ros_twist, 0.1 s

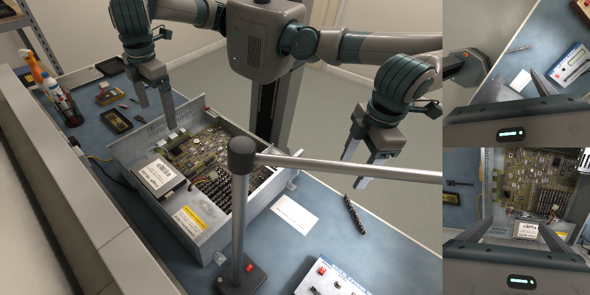R 643 121 256, 0 0 -100, 0 100 0, 128. L 387 595 183, 0 0 -100, 69 72 0, 79. Camera 890 657 677, -47 -52 -71, -72 70 -3

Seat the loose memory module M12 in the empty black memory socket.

right_twist: {linear: {x: 0.000, y: 0.000, z: 0.000}, angular: {x: 0.00, y: 0.00, z: 0.00}}
right_gripper: {position: 0.128}
left_twist: {linear: {x: -0.011, y: 0.025, z: -0.039}, angular: {x: 0.00, y: 0.02, z: -0.70}}
left_gripper: {position: 0.072}
